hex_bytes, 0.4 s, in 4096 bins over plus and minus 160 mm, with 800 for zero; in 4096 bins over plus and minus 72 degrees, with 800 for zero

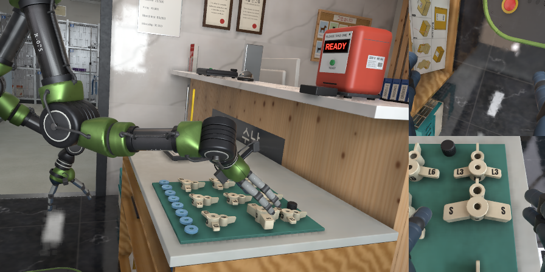R 164 303 764, 67 71 22, 38 -7 -92, 107, tips 0 -62 145, 12 61 147, -12 61 147. L -482 569 1210, 22 97 11, -87 24 -42, 126, tips 0 75 145, 12 -74 147, -12 -74 147. Base. Camera 1118, 2 21 98, 100 -9 0

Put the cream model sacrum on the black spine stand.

74B7F29258038007FD26C800800800800800800800800800800800800800800800000800800800800800800800800800800800800
